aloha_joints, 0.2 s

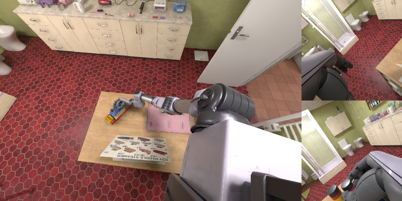R joints 15 16 47 124 -28 -43, 579 -263 124, 53 76 -38, 83 -56 5, 16, tips 18 30 124, 22 62 125, 5 61 124, -12 43 55, -28 40 51. L joints 55 94 140 -73 98 -129, 242 293 698, 0 0 -100, -100 0 0, 96, tips 15 12 123, 26 -105 124, 5 -106 125, -16 -106 122, -40 -102 103. Torso joints 789. Base. Head -69 65. Camera 182 -57 980, 15 -39 -91, -94 -35 0
[0.958, 1.647, 2.452, -1.282, 1.712, -2.253, 1.00, 0.015, 0.012, 0.123, 0.026, -0.105, 0.124, 0.005, -0.106, 0.125, -0.016, -0.106, 0.122, -0.040, -0.102, 0.103, 0.260, 0.274, 0.812, 2.157, -0.496, -0.756, 0.17, 0.018, 0.030, 0.124, 0.022, 0.062, 0.125, 0.005, 0.061, 0.124, -0.012, 0.043, 0.055, -0.028, 0.040, 0.051, 0.789, 0.000, 0.000, 0.000, -1.209, 1.140]

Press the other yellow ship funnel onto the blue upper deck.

[0.960, 1.650, 2.449, -1.278, 1.712, -2.257, 1.00, 0.015, 0.012, 0.123, 0.026, -0.105, 0.124, 0.005, -0.106, 0.125, -0.016, -0.106, 0.122, -0.040, -0.102, 0.103, 0.247, 0.268, 0.829, 2.123, -0.476, -0.727, 0.01, 0.020, 0.068, 0.106, 0.020, 0.042, 0.117, 0.005, 0.044, 0.116, -0.012, 0.042, 0.056, -0.027, 0.040, 0.051, 0.788, 0.000, 0.000, 0.000, -1.207, 1.140]
